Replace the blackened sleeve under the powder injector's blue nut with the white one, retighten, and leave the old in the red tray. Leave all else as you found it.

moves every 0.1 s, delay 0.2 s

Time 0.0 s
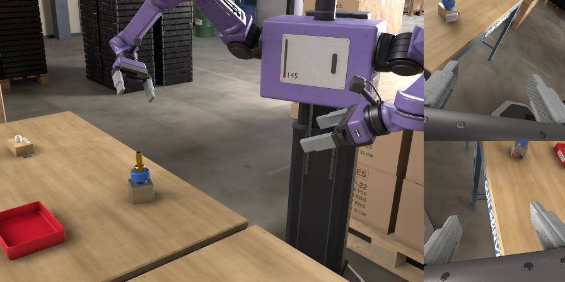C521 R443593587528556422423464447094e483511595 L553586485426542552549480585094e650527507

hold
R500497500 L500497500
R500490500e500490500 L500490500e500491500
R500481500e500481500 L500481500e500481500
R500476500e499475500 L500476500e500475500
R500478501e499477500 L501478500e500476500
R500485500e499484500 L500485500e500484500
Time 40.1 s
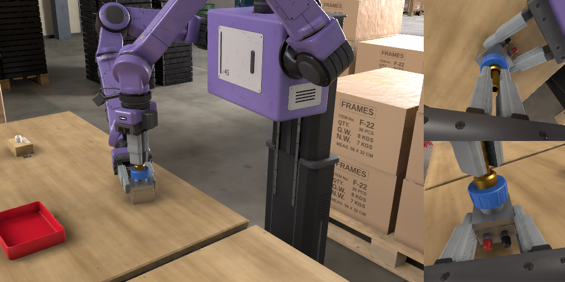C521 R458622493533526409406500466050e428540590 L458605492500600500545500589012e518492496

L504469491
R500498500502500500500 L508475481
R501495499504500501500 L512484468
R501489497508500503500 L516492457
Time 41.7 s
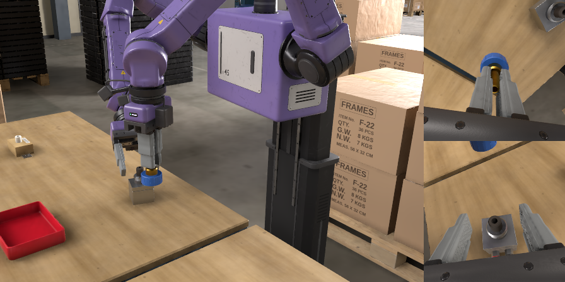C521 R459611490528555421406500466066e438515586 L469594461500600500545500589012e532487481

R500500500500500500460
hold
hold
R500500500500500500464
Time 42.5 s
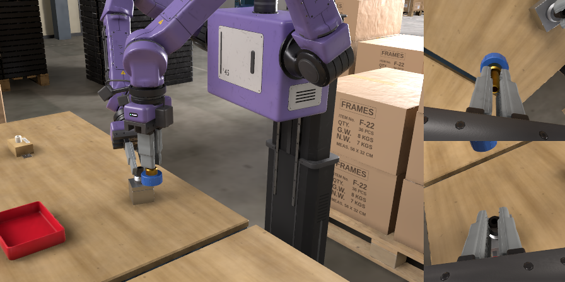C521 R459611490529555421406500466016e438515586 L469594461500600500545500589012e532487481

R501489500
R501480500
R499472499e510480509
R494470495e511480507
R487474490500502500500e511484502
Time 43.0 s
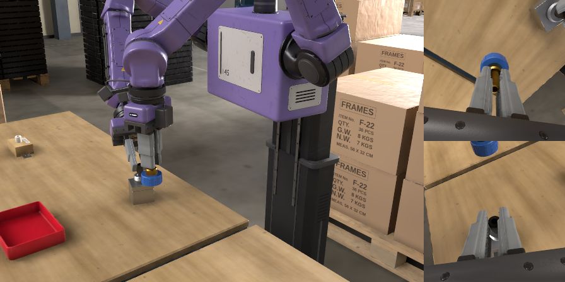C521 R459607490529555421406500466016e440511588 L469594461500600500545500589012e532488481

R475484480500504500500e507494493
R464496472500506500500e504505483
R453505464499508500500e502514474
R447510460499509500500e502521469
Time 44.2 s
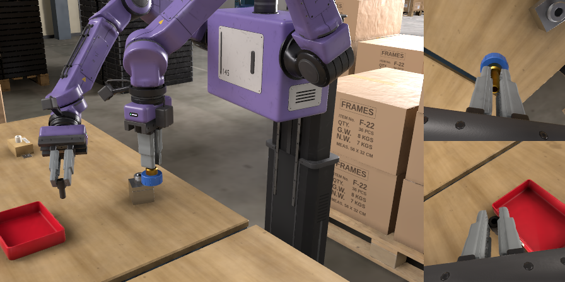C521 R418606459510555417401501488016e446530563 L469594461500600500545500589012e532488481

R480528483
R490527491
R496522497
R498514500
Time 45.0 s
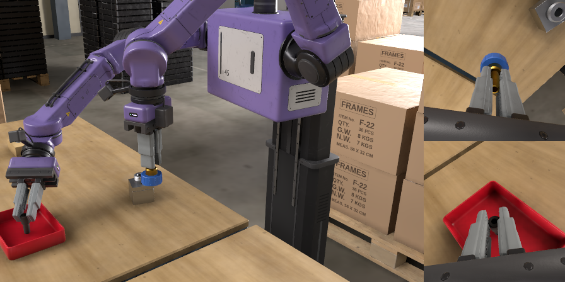C521 R406619450504555416400500495016e449551557 L469594461500600500545500589012e532488481

hold
R500500501500500500525
hold
hold
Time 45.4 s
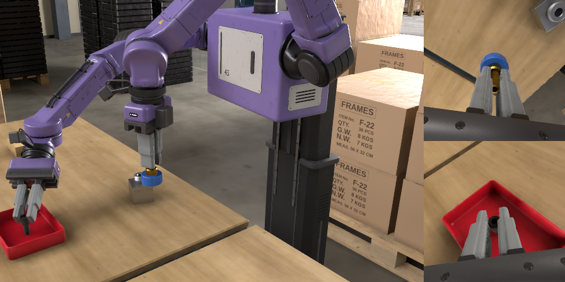C521 R406619450504555416400500495021e449552557 L469594461500600500545500589012e532488481

hold
R500498500
R500493500
R500487501
R497479506500501500500
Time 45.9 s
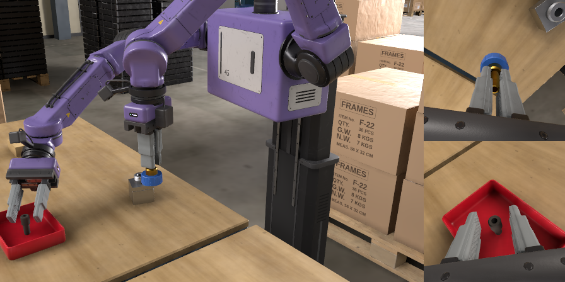C521 R406619450504555416400500495041e448551557 L469594461500600500545500589012e532488481

R494475513500502500500
R488478527500503500500e489459516
R483484540500505500530
R478492552500506500500
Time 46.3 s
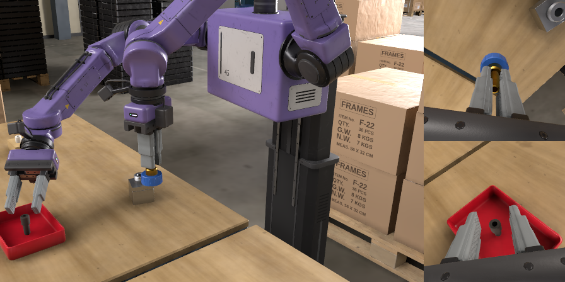C521 R405613453502555416400500497041e446541560 L469594461500600500545500589012e532488481

R476497558500507499500
R474500562501507499500
R473501564501508499500e480477544
R472501566501508500500e483479545
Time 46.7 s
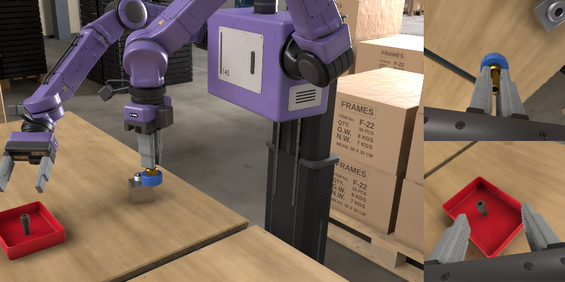C521 R398610470496555416400500504071e439529573 L469594461500600500545500589012e532488481

R471501567501508500500
R471502566501508500500
R472502565501508500500
R473502563501508500500
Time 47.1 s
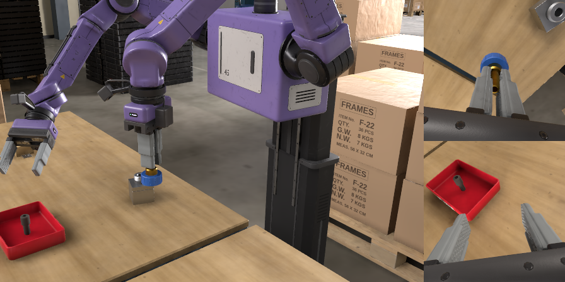C521 R388610492488556418401500514071e433523588 L469594461500600500545500589012e532488481

R473502563501508499500e495492538
R472502564501508499500e497493535
R471501565501508500500e499493534
R472501566501508500500e500494534
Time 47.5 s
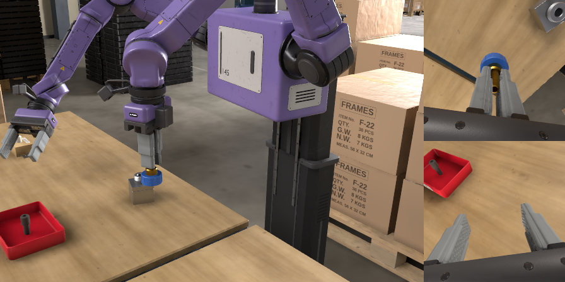C521 R379611513481556420403500523071e431520602 L469594462500600500545500589012e532488481

R472501566501508500500e501495532
R472501565501508500500
R472501563501508500500
R474501560500508500500
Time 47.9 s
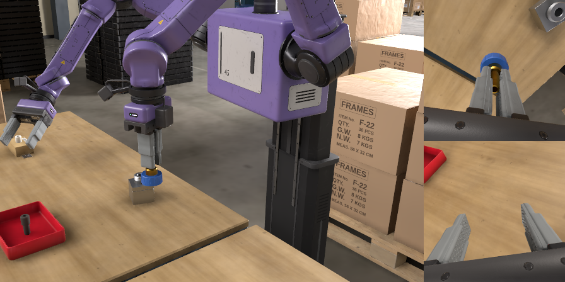C521 R370611536473557422405500532071e431518613 L469594461500600500545500589012e532488481

R476501555500507500500
R481501543500506500500
R487501531501504500500
R493501517
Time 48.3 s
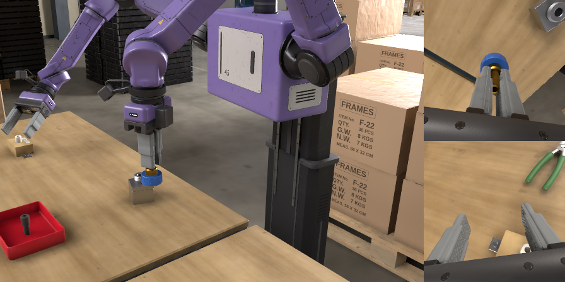C521 R361611556467557425409500540071e432519622 L469594462500600500545500589012e532488481

hold
hold
hold
R500499500
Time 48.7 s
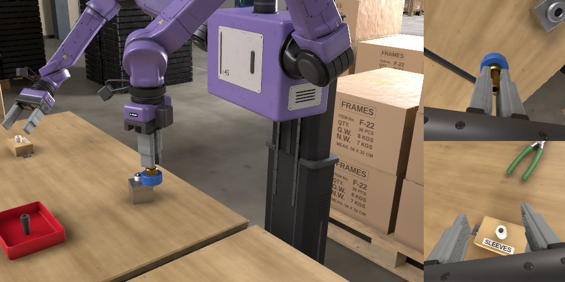C521 R359611562465558426410500543071e432519624 L469594461500600500545500589012e532488481

hold
R500501500
R500504500e498502496
R499510501
R498517502
R498519502
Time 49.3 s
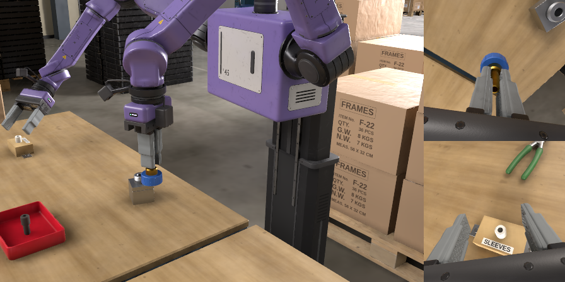C521 R358612562465558426410500543071e432520623 L469594461500600500545500589012e532487481

R498516502
R499511502
hold
hold
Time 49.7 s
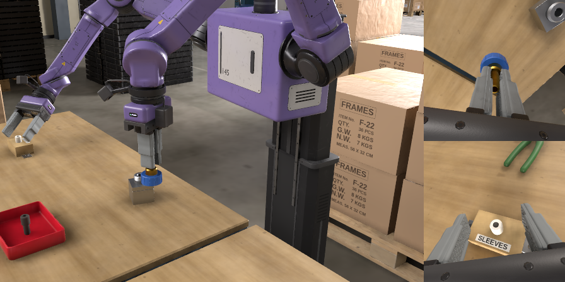C521 R358618562465558426410500543071e430524623 L469594462500600500545500589012e532487481

hold
R501500500500500500460
R501500500500500500460
R500500500500500500460
R500500500500500500465
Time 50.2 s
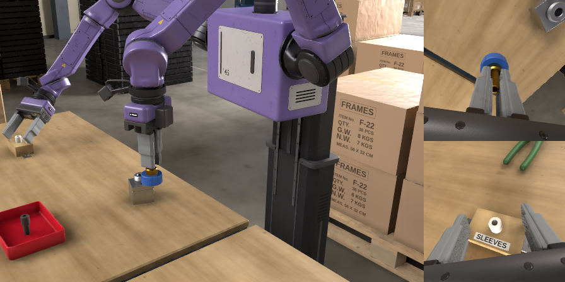C521 R358619563465558426410500543050e430525623 L469594461500600500545500589012e532487481

hold
hold
R500499500
R500496500
R500490500
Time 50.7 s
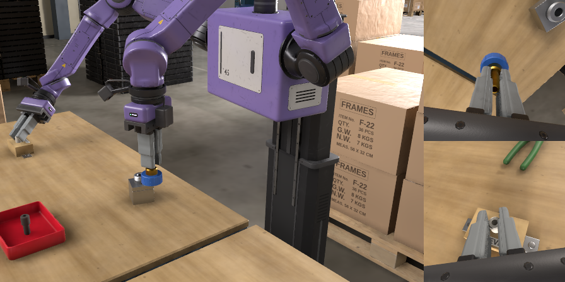C521 R358619563465558426410500543016e430525623 L469594461500600500545500589012e532487481

R500480500
R501471499
R507468495500499499500
R515470490500497500500
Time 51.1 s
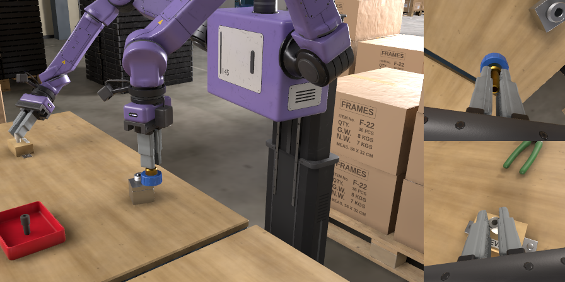C521 R358613562465558426410500543016e431521623 L469594462500600500545500589012e532487481

R528477480500494500500e512477497
R539485472500491500500e511480496
R549492464500488500500e509483495
R555496460500487499500e507487495
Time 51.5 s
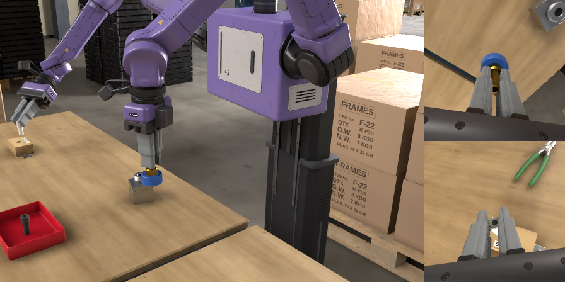C521 R365605557469558425408499538016e436513623 L469594462500600500545500589012e532488481

R558497459500487499500e506489495
R559498459500487499500e505491493
R559498459499487500500e504492491
R560498458499486500500e503494489
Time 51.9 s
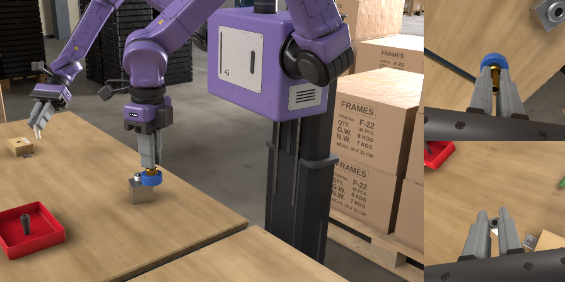C521 R384604543480558421403500524016e438509621 L469594461500600500545500589012e532488481

R560498458500486500500
R560498458500486500500
R559498459500486500500
R559498460500487500500e500499482
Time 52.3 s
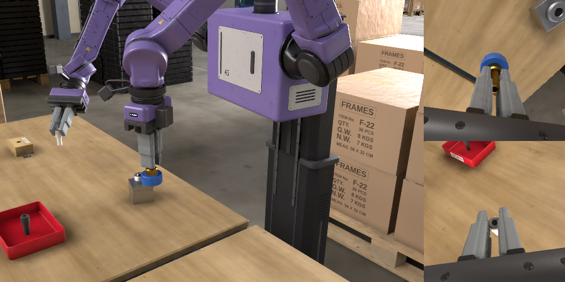C521 R404603529493558419400500509016e439507617 L469594461500600500545500589012e532488481

R559498460500487500500e500499478
R559498460500487499500e500500475
R559498460500486499500e500501473
R558498460500487500500e501502471
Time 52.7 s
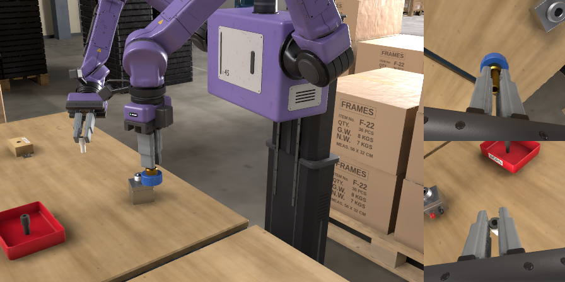C521 R423603515505558419400500493016e439506611 L469594462500600500545500589012e532488481

R558498460499487500500e502502468
R559498461499487500500
R556498463499487500500
R551498466500488500500
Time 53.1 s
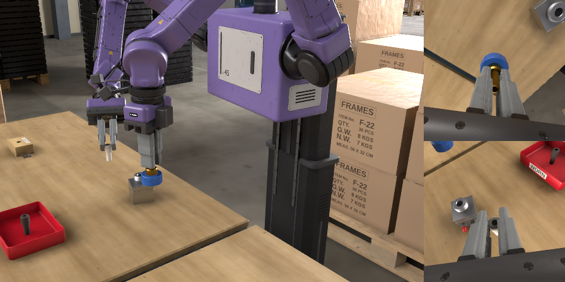C521 R443602501518558420402500478016e439507600 L469594461500600500545500589012e532488481

R539498473500491500500
R527498481500494500500
R516499490
hold
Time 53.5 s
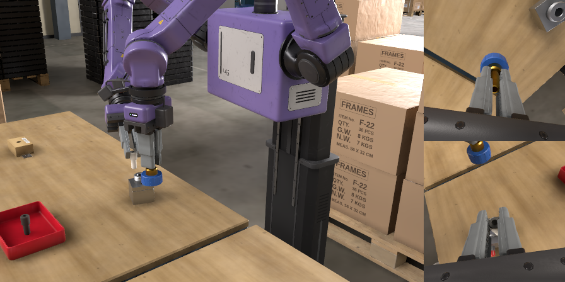C521 R457602491527558423406500467016e441508591 L469594461500600500545500589012e532488481

hold
hold
hold
R500501500
R500503500
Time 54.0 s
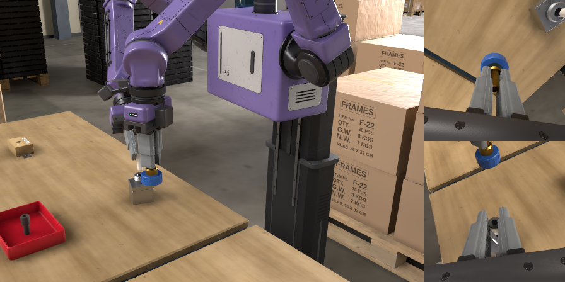C521 R459602490528558423406500466016e441509590 L469594461500600500545500589012e532488481

R499506500
R499508500
R500510500e498506495
R500511500
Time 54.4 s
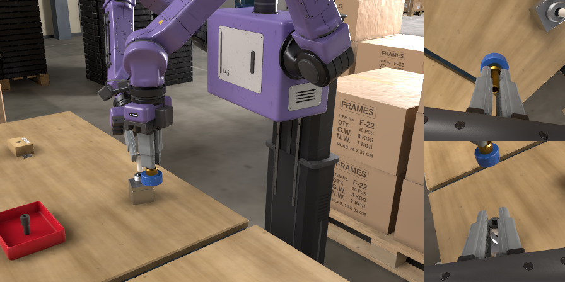C521 R459603490528558423406500466016e440509589 L469594461500600500545500589012e532488481

R501513500
R500515500
R500514500
R500512500
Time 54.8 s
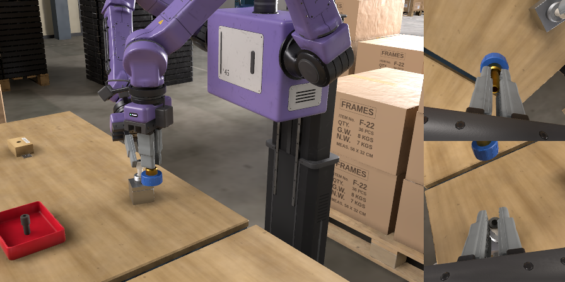C521 R459608490528558423406500466016e439513587 L469594461500600500545500589012e532488481

hold
R500504501
hold
hold
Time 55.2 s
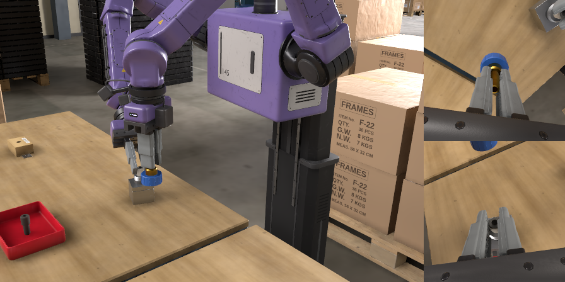C521 R459611490528558423406500466016e438515586 L469594461500600500545500589012e532488481

R500501500500500500540 L498500506
R500501500500500500540 L495500514
R500504501498500499540 L490500526
R500506502495499498528 L486500538e490499516
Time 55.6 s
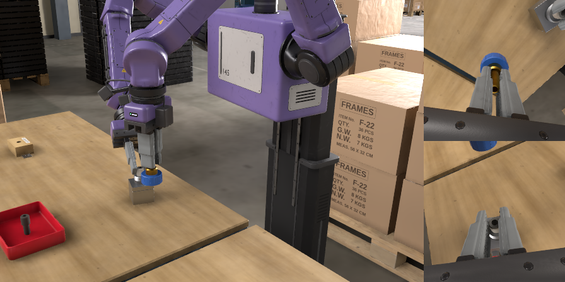C521 R459611490528558423406500466048e438515586 L469594463500600500545500589012e532487482

R499513504489499495500 L482501549
R498519505484500494500 L480502555
R497524506481500493500 L480505554
R496524507480501493500 L482507547
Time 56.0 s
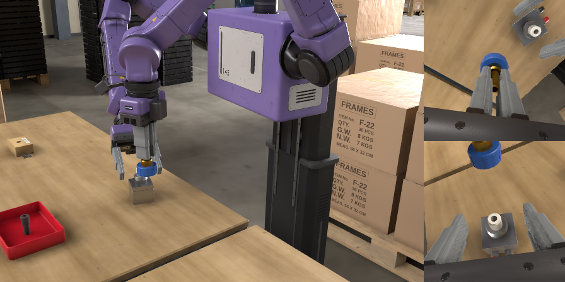C521 R459614491531548418406500465076e433523588 L464595477500600499545500589012e528487489

R497520506483500494500 L487508535
R498515505488501495500 L492507523
R500508503493500497500 L497505512
hold
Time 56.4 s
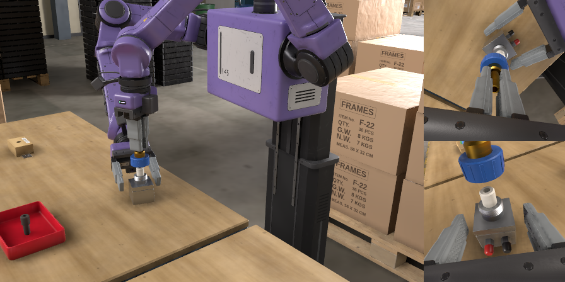C521 R458622493533529410406500466076e428539592 L458597491501600500545500589012e523489497

R500500500499500500500
hold
R500500500500500500460
R500500500500500500460
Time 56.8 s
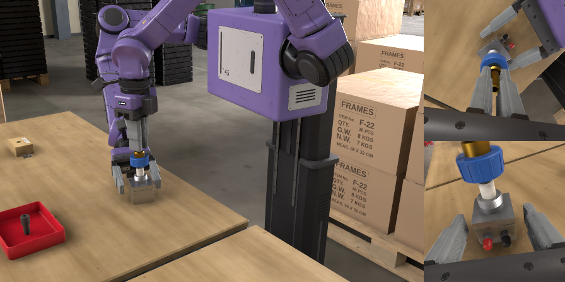C521 R458622493533526409406500466076e427542593 L458598492500600500545500589012e522489497

R500500500500500500460
R500500500500500500490
R500500500500500500490
R500500500500500500490
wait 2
L499501500
L499504499
L499508499
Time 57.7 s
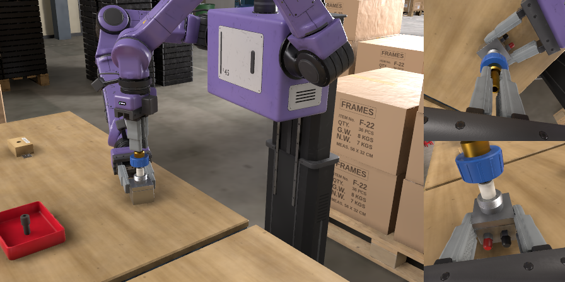C521 R458622493533526409406500466050e427542593 L458598492500600500545500589012e522489497

L500511500
L500513500e494506496
L501514500
L500514500
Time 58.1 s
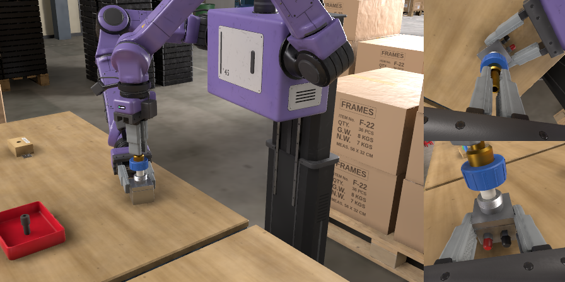C521 R458622493533526409406500466050e427542593 L458601492500600500545500589012e520490497

L500512500
L500509500
L500507501
L501505500
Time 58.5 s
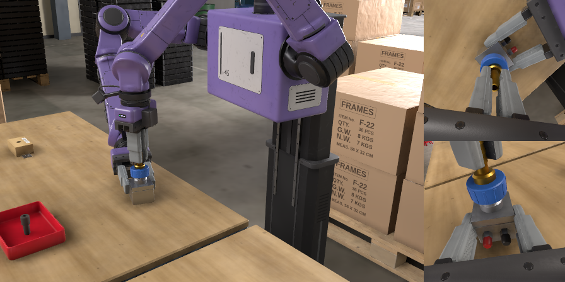C521 R458623493533526409406500466050e427542593 L458606492501600500545500589012e518492496

hold
hold
hold
L501505500500500500540
L501505500500500500540
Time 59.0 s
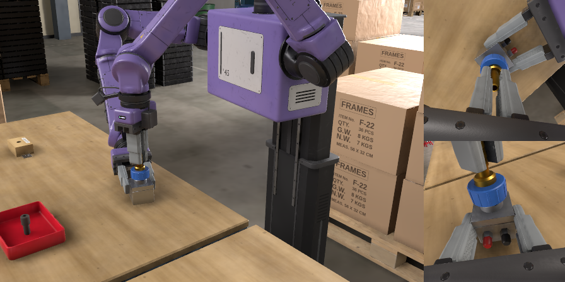C521 R458623493533526409406500466050e427542593 L458606492500600500545500589012e518492496

L500503500500500500532
hold
L501503501
L501510501
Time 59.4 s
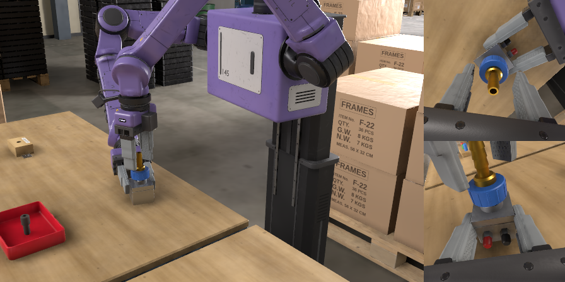C521 R458623493533526409406500466050e427542593 L458607492501600500545500589056e517493496

L501517500
L500520500
L500517500
hold
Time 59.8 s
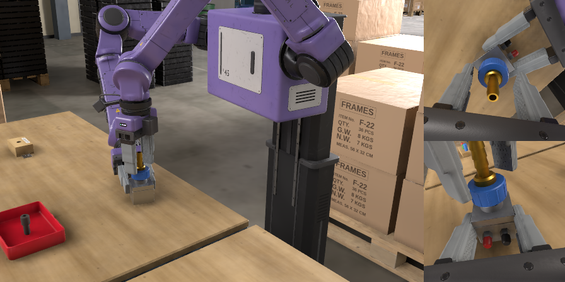C521 R458623493533526409406500466050e427542593 L458611492501600500545500589056e515495496

L500504500
hold
R501499500
hold
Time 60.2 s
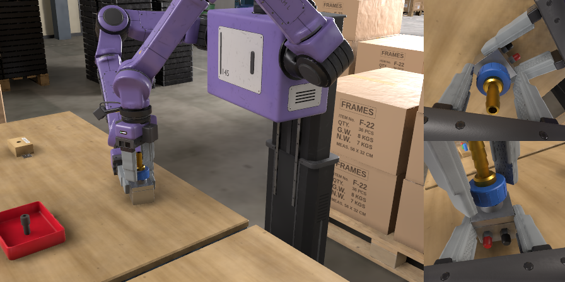C521 R458623493533526409406500466050e427542593 L458614492501600500545500589056e513496496

L501500501500501500460
L501500501500501500460
L501500501500500500460
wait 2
L500499500500500500460
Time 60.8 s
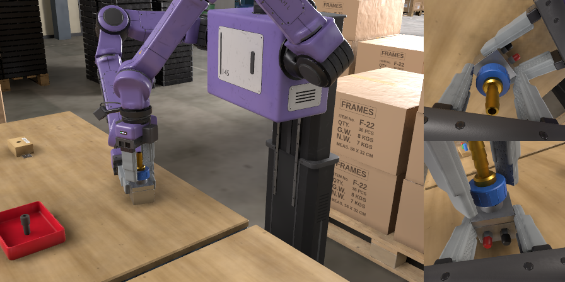C521 R458623493533526409406500466050e427542593 L458614492501600500545500589056e513496496

L500499500500500500490
L501499500500500500490
L501500500500512500490
L501500500500534500500e503501481
L501500501500553500500
